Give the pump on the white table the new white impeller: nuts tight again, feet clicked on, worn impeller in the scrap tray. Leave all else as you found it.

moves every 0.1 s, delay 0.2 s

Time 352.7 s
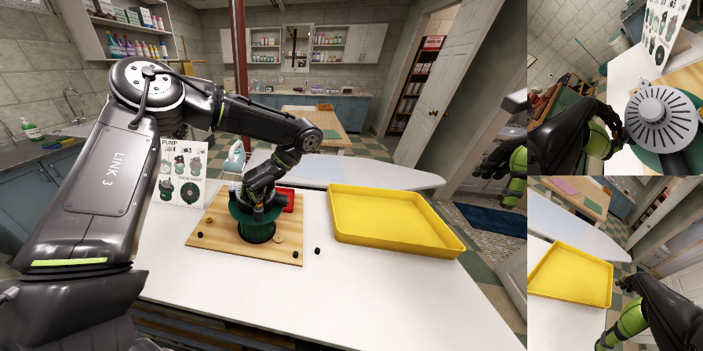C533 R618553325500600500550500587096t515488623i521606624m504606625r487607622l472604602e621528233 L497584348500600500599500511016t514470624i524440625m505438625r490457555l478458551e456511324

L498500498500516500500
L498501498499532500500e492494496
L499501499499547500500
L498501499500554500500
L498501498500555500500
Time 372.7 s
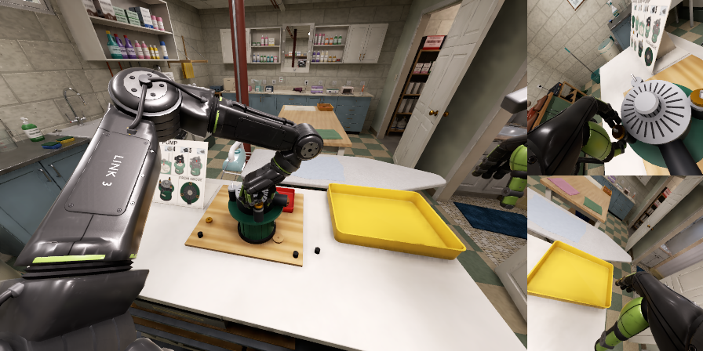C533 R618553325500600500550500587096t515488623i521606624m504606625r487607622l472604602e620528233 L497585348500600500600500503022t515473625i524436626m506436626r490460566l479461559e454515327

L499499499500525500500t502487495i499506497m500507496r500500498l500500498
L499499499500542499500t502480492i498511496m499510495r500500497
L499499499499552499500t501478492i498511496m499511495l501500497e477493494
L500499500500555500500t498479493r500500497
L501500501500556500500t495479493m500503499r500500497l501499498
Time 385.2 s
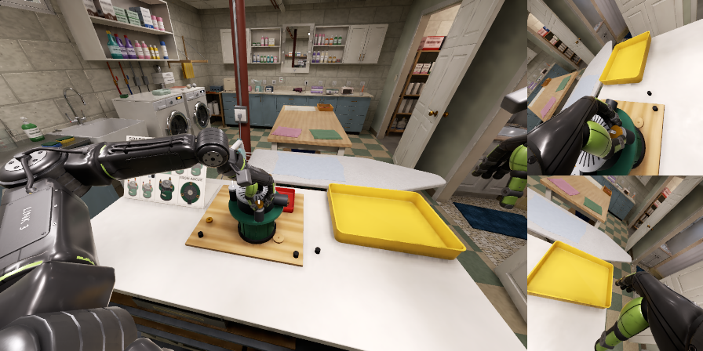C533 R618552326500600500550500587096t515488623i521606624m504606625r487607622l472604602e621528234 L498585348500600500412500453016t518469624i523440624m506435624r491460558l479460553e402544319

L500500503500542499500m500503499r499499499l500499499e515511514
L501499502500532499500m500503500
L501499501500520499500r500499499
L501499501500510499500
Lm500503499r500498499
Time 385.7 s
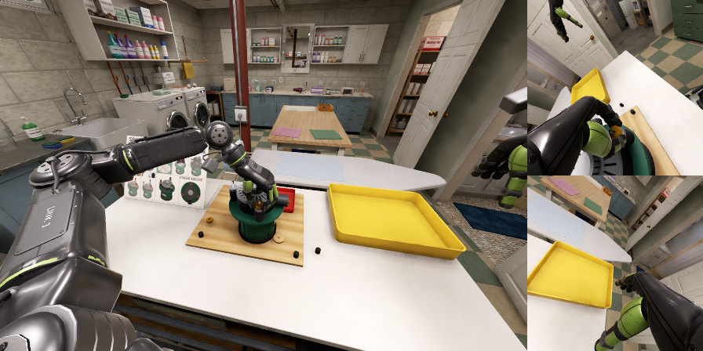C533 R618553326500600500550500587096t515488623i521606624m504606625r487607622l472604602e621528234 L498585348500600500402500521016t519468624i523439625m506435625r490459557l478458551e407548324

L502499501
hold
L502499502501504500500t492490497i500502499m500504498
L501499502501514500500t492484494i499505498m500507497
L502499502500523500500t498484494
L502499502500529499500
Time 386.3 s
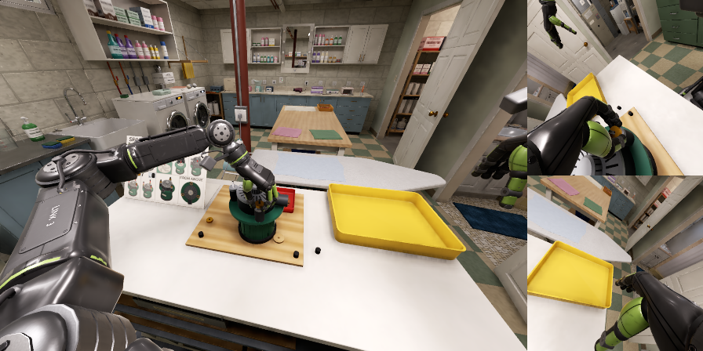C533 R618553326500600500550500587096t515488623i521606624m504606625r487607622l472604602e621528234 L498585348500600499404500527016t519468624i523439625m506436625r490457556l478458551e409549325

L503499502500528499500t496486495
L503499501500517500500t493487496i500503499
Lt490487496i500504499m499506498
Lt492486496
L502498501
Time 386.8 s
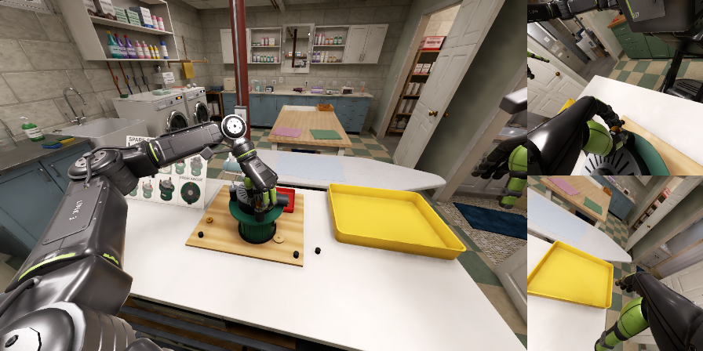C533 R618553326500600500550500587096t515488623i521606624m504606625r487607622l472604602e621528233 L497586348500600499424500565010t525465623i523441624m506438624r490457556l478458551e418549330

Lt495491497i500503499m500504499
Lt499499500i500501500m500501500
Lt500502500i500498500m500499500
Lt499504500i500496500m500496500
Lt497508500i500493500m500493500r500501501l500500501
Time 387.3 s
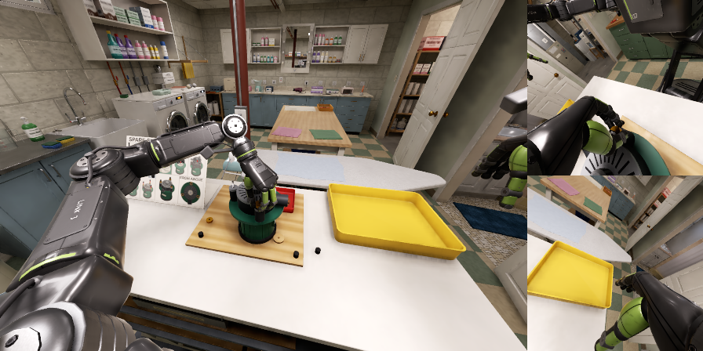C533 R618553326500600500550500587096t515488623i521606624m504606625r487607622l472604602e621528233 L497586348500600500424500565010t526465623i524441624m505437624r490457556l478458551e418549330

Lt492514501i500489501m501492501r500502503l501502503
Lt488514501r500503505l501503504
Lt491509501r500502506l501503504
Lt493504500r500501504l500501504
Lt493504500i500499500m500499500
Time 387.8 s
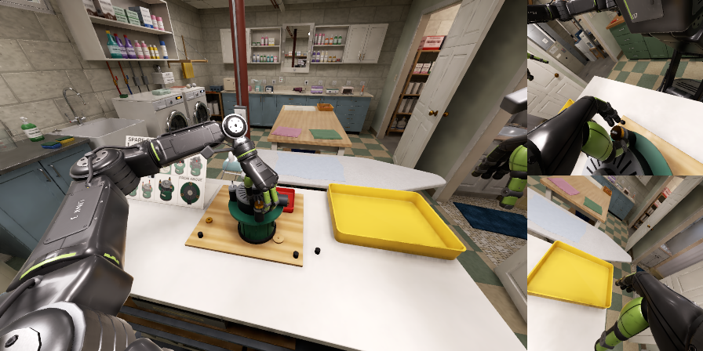C533 R618553326500600500550500587096t515488623i521606624m504606625r487607622l472604602e621528233 L498585348500600500424500565033t520477624i523429625m506429625r490459560l479461555e418549330

Lt493504500r500500502l500499503
Lt493505500r500500502
Lt492505501r500500502
Lr500500502
L500498501t492506501
L500493501
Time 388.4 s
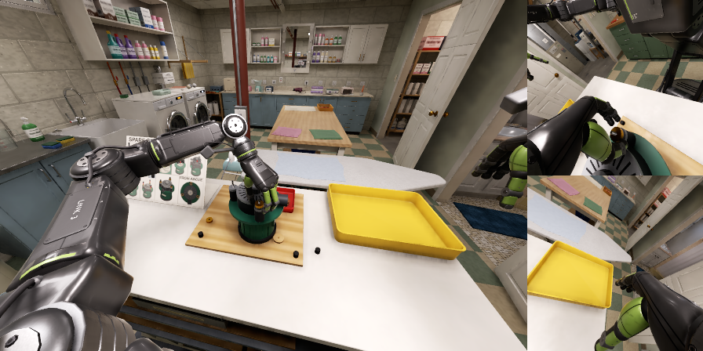C533 R618553326500600500550500587096t515488623i521606624m504606625r487607622l472604602e621528233 L498585348500600500424500565035t517477624i524428625m506427625r490460565l479461559e418549330

L498486502500499499500t493506500
L493478503500495500500t501500500
L484473507500488500500t505497500e488489492
L470476515500478500500
L460483522501470500500
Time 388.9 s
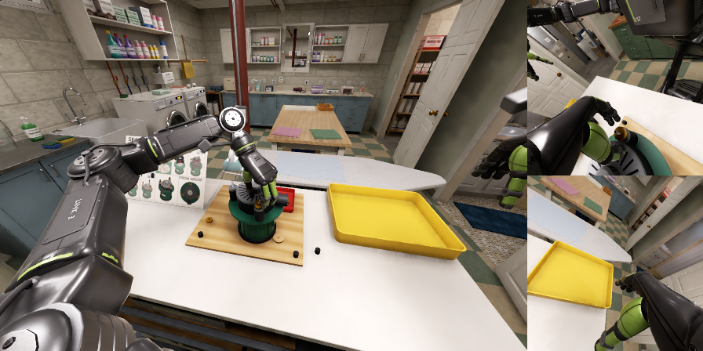C533 R618553326500600499550501587096t515488623i521606624m504606625r487607622l472604602e621528233 L496580349500600500422500563040t510483625i524428625m506427625r490460566l479461559e417548329

L456491525501468500500
L455498525500468500500
L456505525500468500500
L459511524500468500500
L461519522500468500500
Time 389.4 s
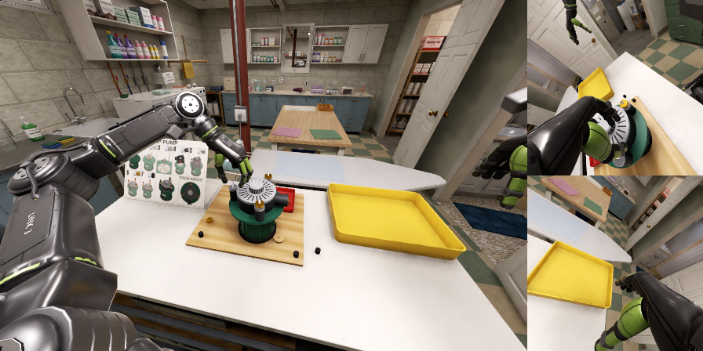C533 R618552326500600500550500587096t515488623i521606624m504606625r487607622l472604602e621528233 L476573361500600500401500514037t514480625i524428625m506427625r490460566l479461559e401548318

L464527520501468501500
L468533517501468501500
L473538514501468501500
L478543511501468501500
L483546508501468500500
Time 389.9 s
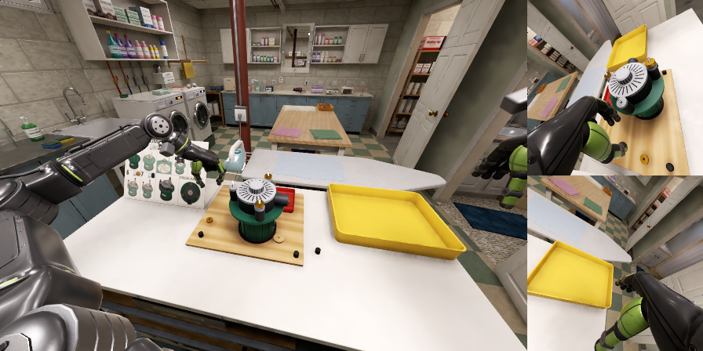C533 R618553326500600500550500587096t515488623i521606624m504606625r487607622l472604602e621528233 L455585374500600499411500454037t515480625i524428625m506427625r490460566l479461559e389554305

L488548505500468500500
L493548503500469500500
L496544501501472501500
L499536500501477501500
L500525499501484500500
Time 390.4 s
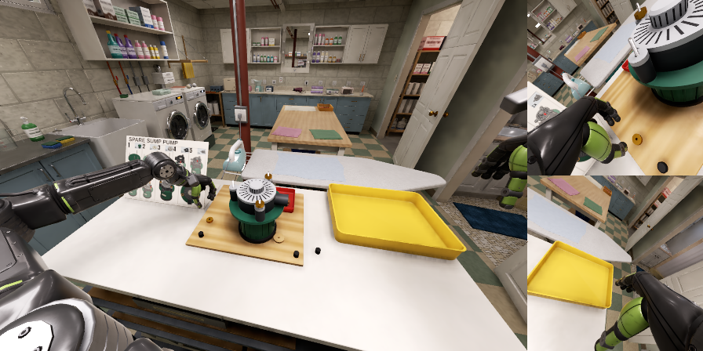C533 R618553326500600500550500587096t515488623i521606624m504606625r487607622l472604602e621528233 L445611379501600499454500411037t515480625i523428625m506427625r490460566l479461559e385557299

L501514499501490500500
L501505498
hold
hold
hold
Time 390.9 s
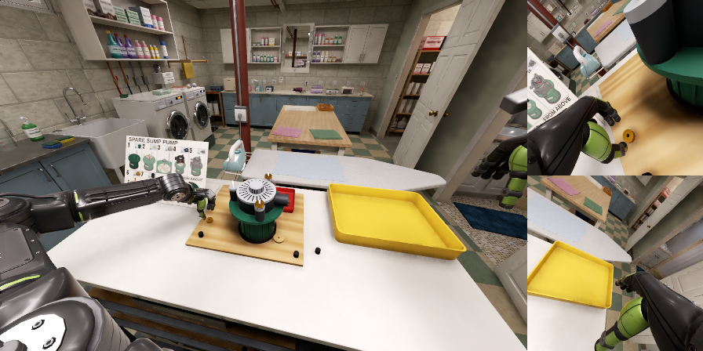C533 R618553326500600500550500587096t515488623i521606624m504606625r487607622l472604602e621528233 L445623380500600500480500402037t515480625i523428625m506427625r490460566l479461559e386558301

hold
hold
L501498499
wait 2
L503502497499500500500
L504507495
L503513495500500501500
L502516496t500493500i500505501m500505501
L501514498t500487500i500511501m500511501
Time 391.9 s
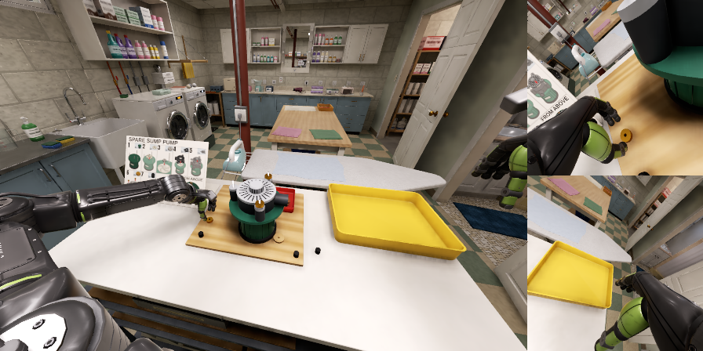C533 R618553326500600500550500587096t515488623i521606624m504606625r487607622l472604602e621528233 L446625379500600499480499402037t515480625i524428625m506427625r490460566l479461559e387558302

L500510498t500487500i500512500m500512500
L500504499t501496499i500503499m500502499
Lt501491496i499503498m500504497r500500498l500500499
L500500498t502482493i499505497m499507496r500500497l501500497
Li499507498m499509497r500500497
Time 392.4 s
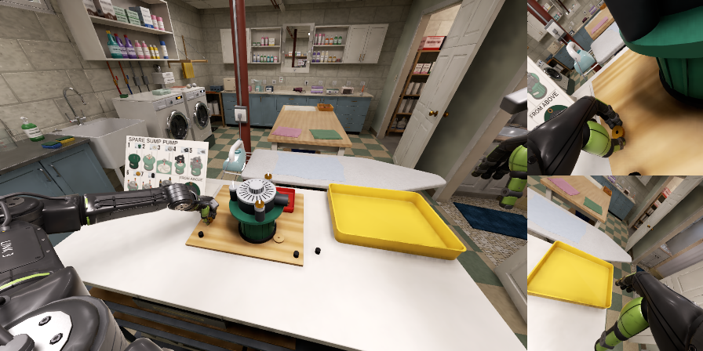C533 R618553326500600500550500587096t515488623i521606624m504606625r487607622l472604602e621528233 L446632378500600500480500402019t515471625i524438626m506435626r490460566l479461559e388559304

Lt501488497i499505499m500507498r500500497l501499497
L500498499t500489497r500500497
L500493499r500500497l500500498
L500488499r500500497l500500498
L500485499
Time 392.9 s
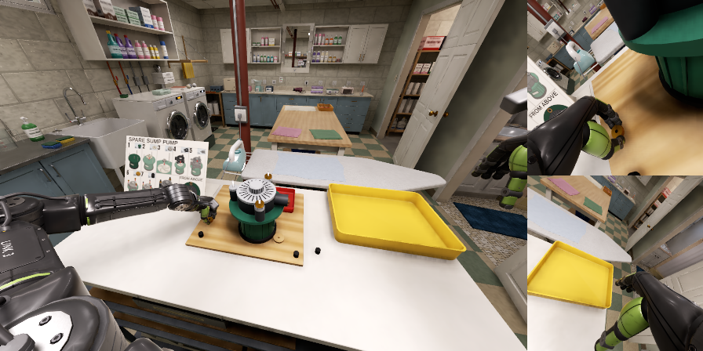C533 R618553326500600500550500587096t515488623i521606624m504606625r487607622l472604602e621528233 L446632378500600500480500402017t516468624i523437625m506435625r490460562l479460556e388559304

L501485499r500499497l500499498
L501490499
hold
Lt499488497r499499499l500499498
hold
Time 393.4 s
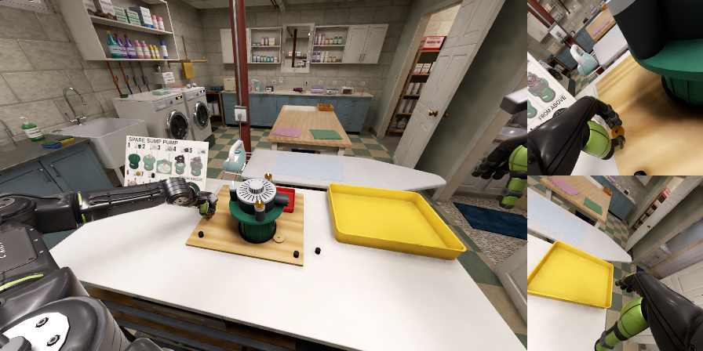C533 R618553326500600500550500587096t515488623i521606624m504606625r487607622l472604602e621528233 L446626378500600500480500402017t516469624i523437625m506435625r490459558l479459552e387558302

L501498499500499500500
L501494499500496500500r500498499
L501489499500492500500
L501481499500485500500
L502472499500477500500
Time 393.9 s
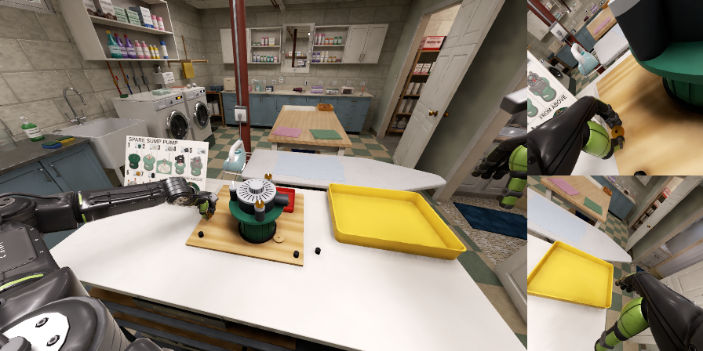C533 R618553326500600500550500587096t515488623i521606624m504606625r487607622l472604602e621528233 L446626378500600499481499402017t515469624i523437625m506435625r490459557l478458551e387558302

L503466499500470501500t500487496i500505498m499508496
L505462498500466501500t500485495i500506498m499510496
L507460498500465501500t501483494i499507498
Re500501501 L508460498500465501500t501482494m500511496e526491530
L510460498500464501500t501481494i499508498m500512496e531487531
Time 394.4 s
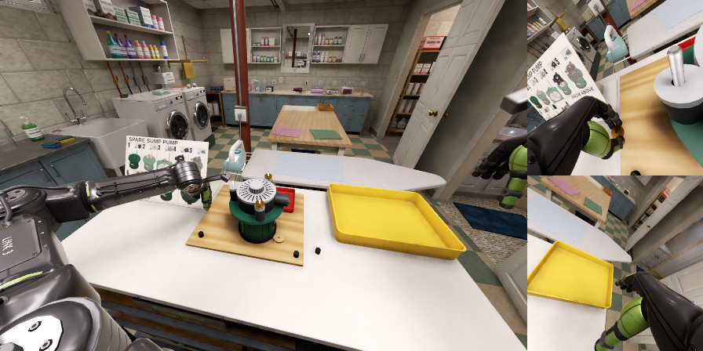C533 R618553326500600500550500587096t515488623i521606624m504606625r487607622l472604602e621528233 L447613378500600499522499402017t515469624i524438625m506435625r490457556l478458551e391558308

L512461497500465501500t500482494
L513467496500469501500e533486526
L513473496500474501500e530472519
L513475497499475501500e530454512
L515471496500471501500e537443508
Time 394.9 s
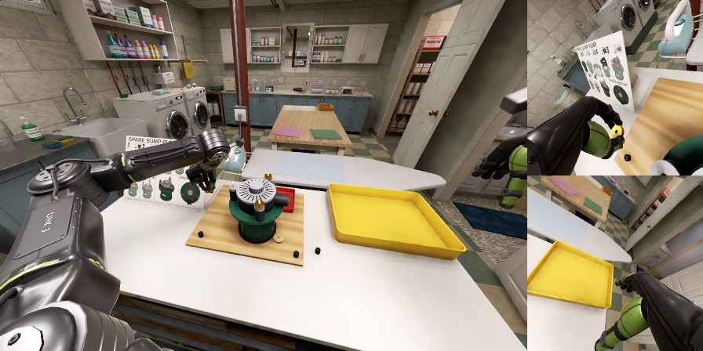C533 R618553326500600500550500587096t515488623i521606624m504606625r487607622l472604602e621528233 L453591377501600500580499440016t514468624i524439625m506435626r490457556l478458551e406552323

L519468495500466501500e546442505
L525469494500464500500e553447502
L529474494501465500500e556458500
L529482494501468500500e553472499
L526491494500473500500e546484500
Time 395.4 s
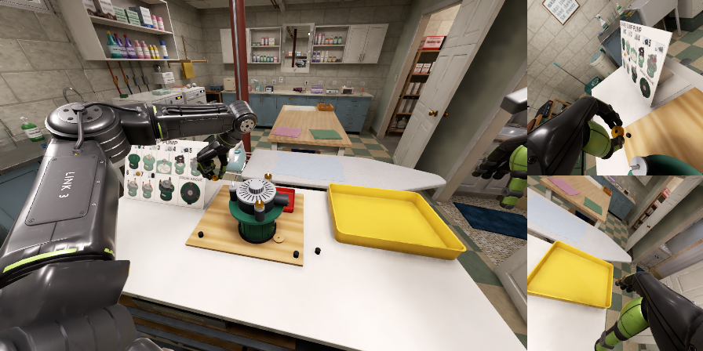C533 R618553325500600500550500587096t515488623i521606624m504606625r487607622l472604602e621528233 L463577375501600499600499494016t514468624i524439625m506435626r490457556l478458551e428524327

L518497495500482500500e532493501
L510500496500489500500e519498501
L504501497t501485495i498505498m500511495
Lt501488497i499504499m500510496
hold
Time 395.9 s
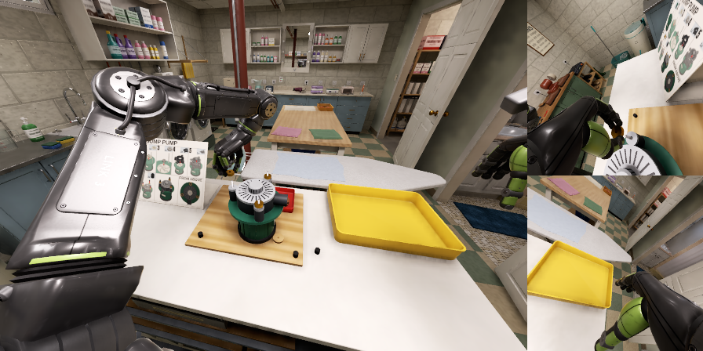C533 R618553325500600500550500587096t515488623i521606624m504606625r487607622l472604602e621528233 L475572372500600500593500537016t514468624i524439625m506435626r490457556l478458551e448514326

Lt500487496m500509496
hold
hold
L499500499
L498500499
